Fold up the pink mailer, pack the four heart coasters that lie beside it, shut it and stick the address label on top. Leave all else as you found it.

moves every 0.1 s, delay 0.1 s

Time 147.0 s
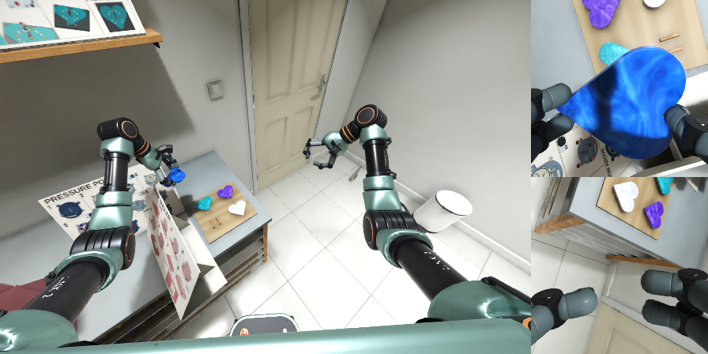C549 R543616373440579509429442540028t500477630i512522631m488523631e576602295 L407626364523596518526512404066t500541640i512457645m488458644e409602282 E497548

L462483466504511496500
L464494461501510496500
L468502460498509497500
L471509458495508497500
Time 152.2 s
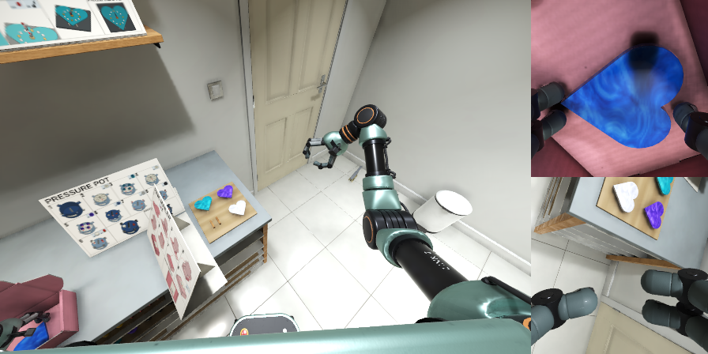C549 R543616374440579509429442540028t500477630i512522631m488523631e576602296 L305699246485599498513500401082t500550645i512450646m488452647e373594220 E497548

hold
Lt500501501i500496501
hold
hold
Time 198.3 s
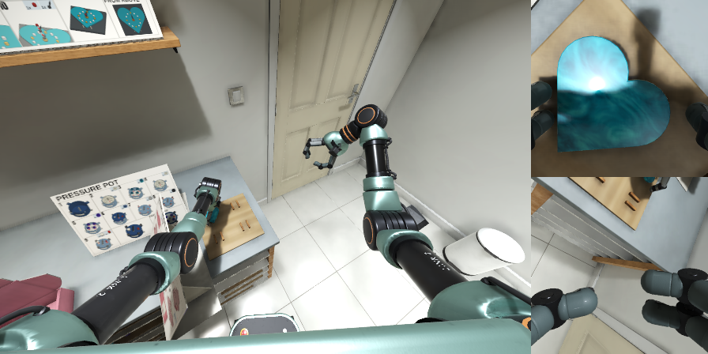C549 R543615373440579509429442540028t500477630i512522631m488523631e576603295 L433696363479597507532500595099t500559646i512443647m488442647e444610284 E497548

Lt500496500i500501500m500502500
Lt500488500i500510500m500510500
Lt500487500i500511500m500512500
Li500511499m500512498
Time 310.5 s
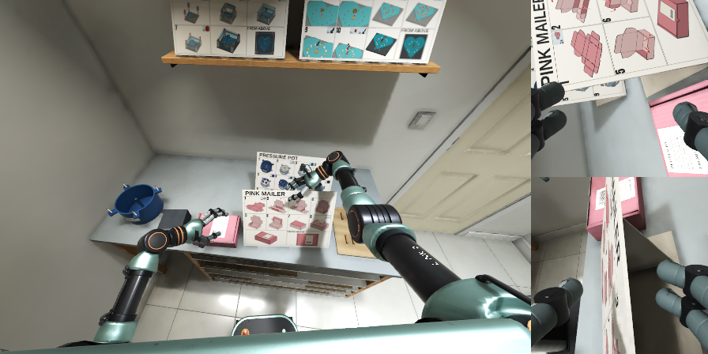C549 R528656365425563481505534594054t500464645i512535646m488535646e567600299 L455660330563556554472581449080t500549645i512452647m488452647e417628218 E497548

R500476501
R500470498t500495500i500504500m500505500
R501471490501502500500t500487500i500513500m500513500
R501475482502504500500
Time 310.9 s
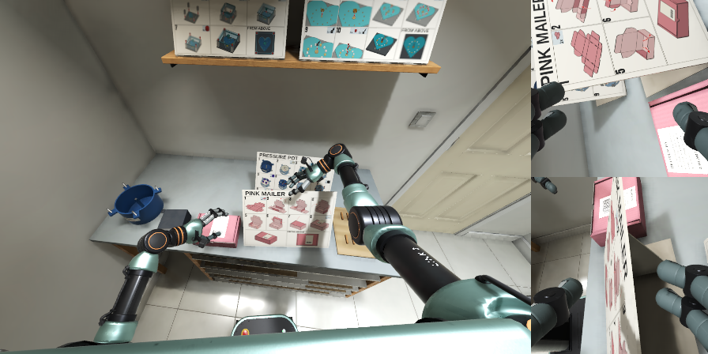C549 R528647366425563482506534594059t500461645i512537646m488538646e568604296 L455660330563556554472581449080t500549645i512452647m488452647e417628218 E497548

R502479476503504500500
R502483470504505500500i500503500
R502488464504506500500
R502492459505508500500
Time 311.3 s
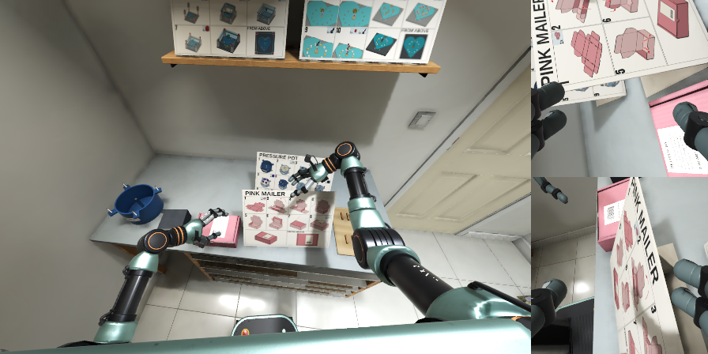C549 R529639358425565489512530595079t500451645i512548646m488547646e571613285 L455660330563556554472581449080t500549645i512452647m488452647e417628218 E497548

R502491455506509500500
R503492451505511500500
R505495449504514500500
R506498448502517500500
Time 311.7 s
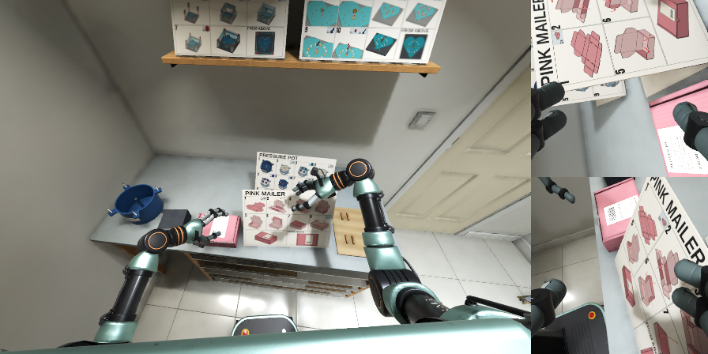C549 R530637341425566504525522594079t500451645i512548646m488548646e580624263 L455660330563556554472581449080t500549645i512452647m488452647e417628218 E497548

R507501449501519500500
R506503452500520501500
R505503458500518501500
R504502467500513501500
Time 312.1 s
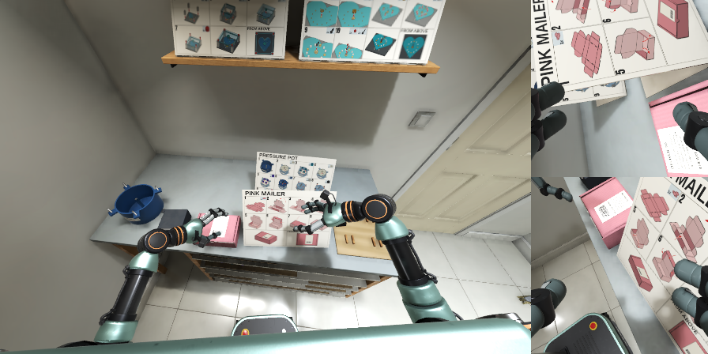C549 R533637319430566528552521583080t500451645i512548646m488548646e600621228 L455660330563555554472582449080t500549645i512452647m488452647e417628219 E497548

R502500483500506501500
R500500495500502500500
hold
hold
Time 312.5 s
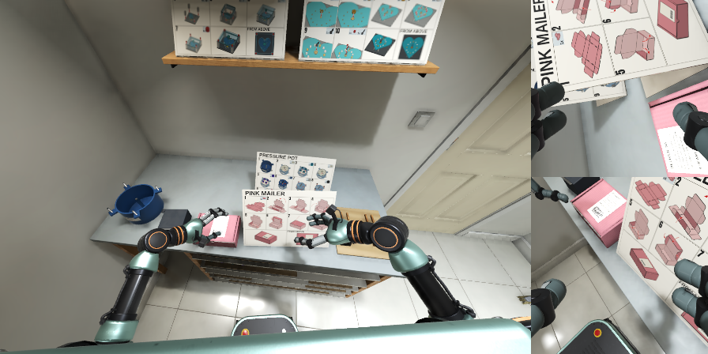C549 R534638313432565534559521578080t500451645i512548646m488548646e604617222 L455660330563556554472582450080t500549645i512452647m488452647e417628220 E497548

hold
hold
hold
hold
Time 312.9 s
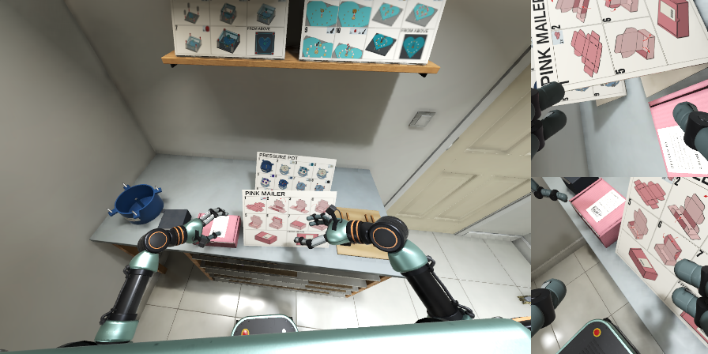C549 R534638313433566534559521578080t500451645i512548646m488548646e604617222 L455660330563556554472581449080t500549645i512452647m488452647e417628219 E497548

hold
hold
hold
hold
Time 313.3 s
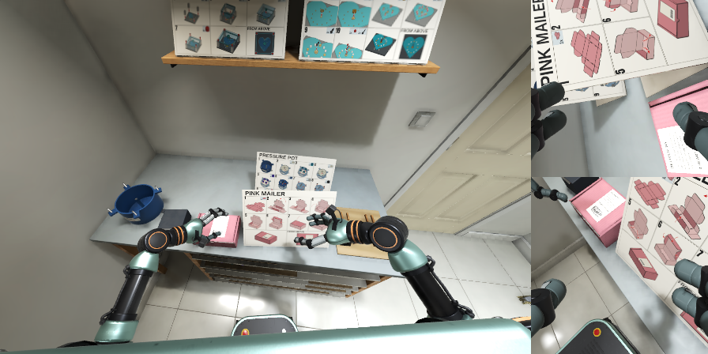C549 R534638313433566534559521578080t500451645i512548646m488548646e604617222 L455660330563556554472581449080t500549645i512452647m488452647e417628219 E497548

hold
hold
hold
hold
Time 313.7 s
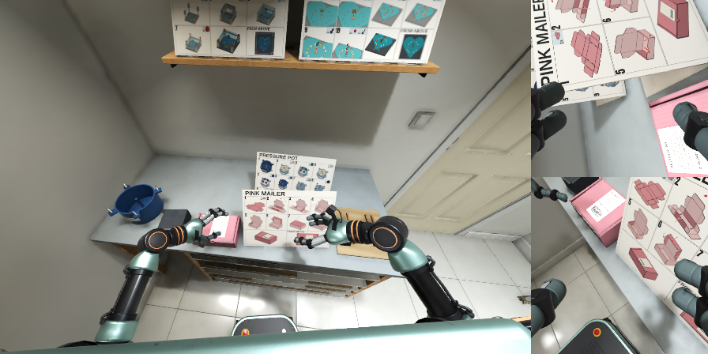C549 R534638313433566534559521578080t500451645i512548646m488548646e604617222 L455660330563556554472581449080t500549645i512452647m488452647e417628219 E497548

hold
hold
hold
hold
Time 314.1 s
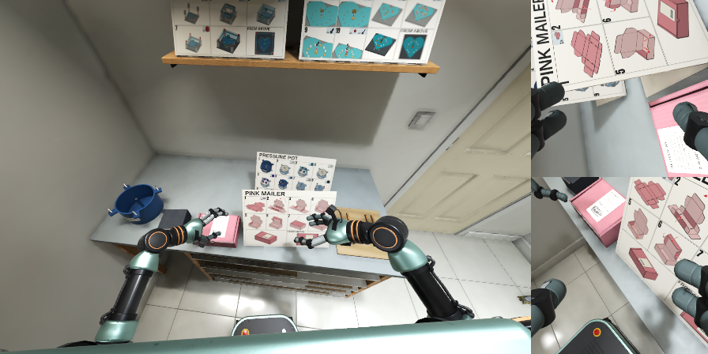C549 R534638313433566534559521578080t500451645i512548646m488548646e604617222 L455660330563556554472581449080t500549645i512452647m488452647e417628219 E497548

done
